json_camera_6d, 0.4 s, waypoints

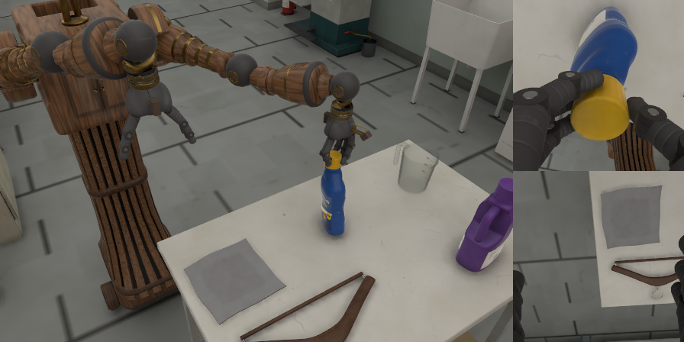R -221 -64 952, 2 77 64, 87 -33 37, 126, tips 0 -75 145, 23 74 147, 0 74 147, -23 74 147. L 232 -41 1261, 1 77 64, -73 44 -51, 41, tips 0 32 144, 23 -5 146, 0 -27 146, -23 -23 147. Camera 1049, -2 -77 -64
{"right": {"position": [-0.221, -0.064, 0.952], "rotation": [-0.495, -0.550, 0.673, 0.869, -0.328, 0.371], "gripper": 0.126, "thumb": [0.000, -0.075, 0.145], "index": [0.023, 0.074, 0.147], "middle": [0.000, 0.074, 0.147], "ring": [-0.023, 0.074, 0.147]}, "left": {"position": [0.232, -0.041, 1.261], "rotation": [0.679, 0.463, -0.570, -0.734, 0.444, -0.514], "gripper": 0.041, "thumb": [0.000, 0.032, 0.144], "index": [0.023, -0.005, 0.146], "middle": [0.000, -0.027, 0.146], "ring": [-0.023, -0.023, 0.147]}}

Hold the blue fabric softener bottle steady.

{"right": {"position": [-0.222, -0.065, 0.952], "rotation": [-0.494, -0.549, 0.674, 0.870, -0.327, 0.370], "gripper": 0.126, "thumb": [0.000, -0.075, 0.145], "index": [0.023, 0.074, 0.147], "middle": [0.000, 0.074, 0.147], "ring": [-0.023, 0.074, 0.147]}, "left": {"position": [0.228, -0.041, 1.262], "rotation": [0.178, 0.630, -0.756, -0.984, 0.131, -0.123], "gripper": 0.026, "thumb": [0.000, 0.009, 0.137], "index": [0.023, -0.003, 0.146], "middle": [0.000, -0.010, 0.142], "ring": [-0.023, -0.005, 0.140]}}
